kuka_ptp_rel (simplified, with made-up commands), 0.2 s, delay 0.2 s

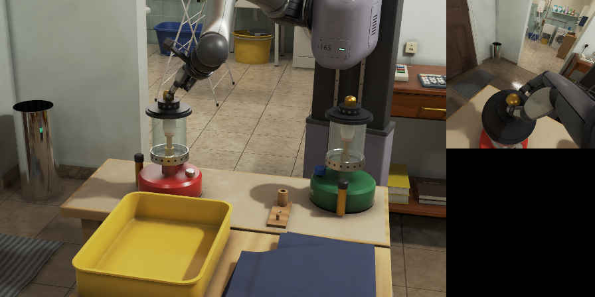R joints 117 12 27 63 118 105 18, 531 -265 267, 18 -57 -80, -95 -32 2, 12, tips 12 21 104, 13 53 105, 5 37 53, -8 36 47. Torso joints 824. Base. Camera 1799 522 720, -83 -42 -37, -46 89 2

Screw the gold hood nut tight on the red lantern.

PTP_REL {A1 0.63, A2 0.17, A3 0.04, A4 1.55, A5 -0.90, A6 -1.17, A7 -0.27}
GRIP(15.5)
SET_thumb({thumb_x 0.3, thumb_y -4.1, thumb_z 0.3})
SET_index({index_x -0.1, index_y 4.5, index_z 0.2})
